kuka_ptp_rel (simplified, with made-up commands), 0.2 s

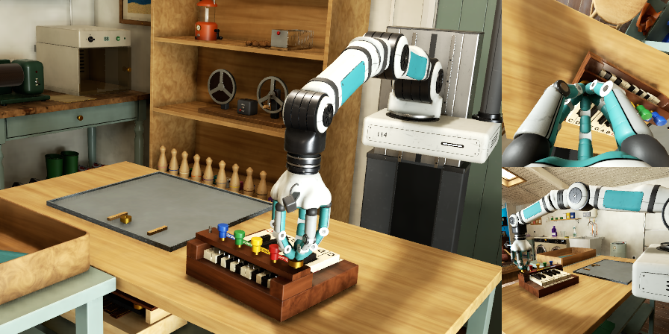R joints 1 70 36 0 74 131, 807 -16 926, 0 0 -100, -67 -74 0, 10, tips 0 -13 147, 12 -4 147, 8 11 147, -7 10 147, -12 -4 147. Torso joints 703. Base. Camera 1770 367 1358, -86 -43 -26, -46 89 5

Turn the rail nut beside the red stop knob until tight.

PTP_REL {A1 0.01, A2 -0.42, A3 0.71, A4 -0.11, A5 -0.45, A6 -19.81}
GRIP(8.7)
